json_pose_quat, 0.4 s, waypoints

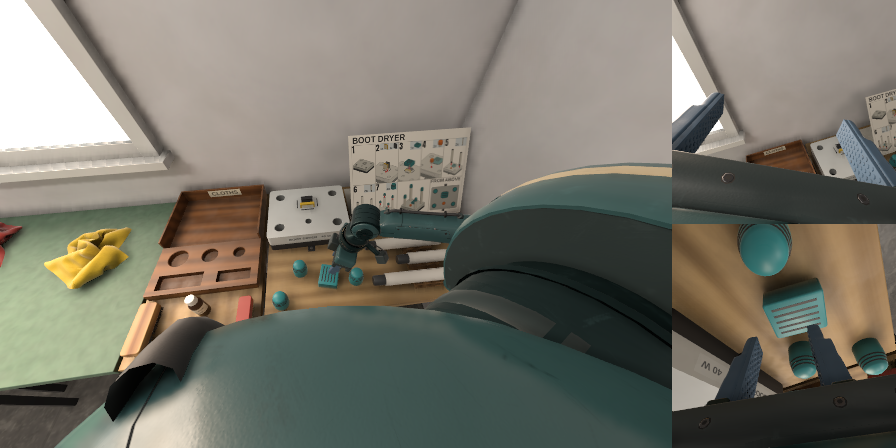R 372 -207 858, 24 23 -94, -73 68 -1, 45. L 423 144 1419, 80 -57 -18, -59 -71 -38, 110. Base. Head -32 50. Camera 94 -40 1419, 54 -33 -77, -52 -85 0
{"right": {"position": [0.372, -0.207, 0.858], "rotation": [0.156, -0.394, 0.904, 0.060], "gripper": 0.045}, "left": {"position": [0.423, 0.144, 1.419], "rotation": [0.070, 0.671, -0.373, 0.637], "gripper": 0.110}, "base": [0.000, 0.000, 0.000], "head": [-0.552, 0.880]}

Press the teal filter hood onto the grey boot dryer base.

{"right": {"position": [0.359, -0.204, 0.847], "rotation": [0.151, -0.429, 0.888, 0.066]}, "left": {"position": [0.424, 0.144, 1.419]}}
